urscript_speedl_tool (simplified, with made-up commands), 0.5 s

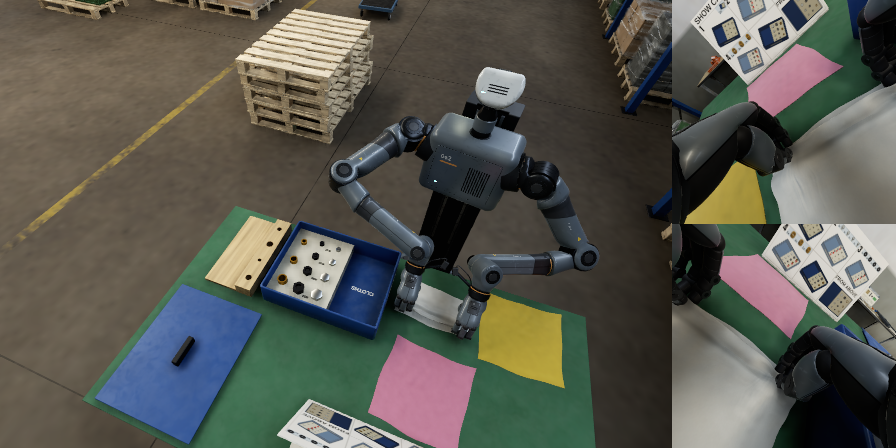R 279 1121 606, 0 100 0, -40 0 -92, 0, tips 17 42 121, 24 56 124, 6 56 124, -13 53 121. L 436 1121 527, 0 100 0, 40 0 91, 0, tips 18 -44 121, 25 -59 123, 6 -60 123, -14 -58 121. Base. Camera 1985, 2 76 65, 100 -3 0

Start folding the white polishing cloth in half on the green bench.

right: speedl(in_tool([0.001, 0.001, 0.001, 0.00, 0.00, 0.00]), a=5)
right: rq_move(206)
right: set_thumb([-0.002, -0.033, 0.007])
right: set_index([0.002, 0.026, 0.004])
right: set_middle([0.000, 0.022, 0.002])
right: set_ring([-0.002, 0.022, 0.000])
left: speedl(in_tool([-0.001, -0.001, 0.001, 0.00, 0.00, 0.00]), a=5)
left: rq_move(203)
left: set_thumb([-0.002, 0.033, 0.005])
left: set_index([0.003, -0.017, 0.003])
left: set_middle([0.000, -0.016, 0.002])
left: set_ring([-0.002, -0.019, 0.001])
set_base([0.000, 0.000, 0.000])
